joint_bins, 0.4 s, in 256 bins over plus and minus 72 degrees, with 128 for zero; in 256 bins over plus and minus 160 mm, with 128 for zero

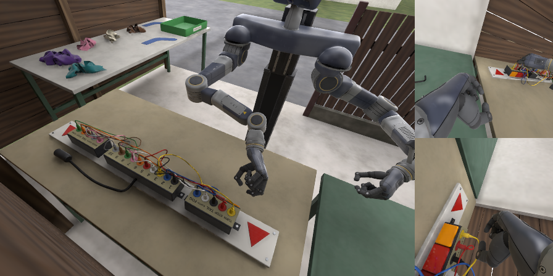R joints 3 77 -90 76 15 -55 11, 635 98 928, 78 -29 -56, 38 92 5, 11, tips 17 28 107, 17 65 108, 6 43 74, -10 41 65, -21 39 59. L joints 105 69 -87 79 130 -71 -14, 394 429 920, 8 -82 -57, -100 -9 0, 11, tips 17 -29 107, 17 -66 108, 7 -43 74, -10 -40 66, -21 -40 59. Torso joints 512. Base. Camera 996 136 1482, -64 -32 -70, -50 87 6

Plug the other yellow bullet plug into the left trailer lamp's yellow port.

141 130 142 162 152 90 138 30 128 128 128 128 128 128 128 128 128 128 127 128 128 128 128 128 128 128 128 128 128 128 29 128 128 128 128 128 128 128 128 128 128 128 128 128 128 128 127 128 128 128
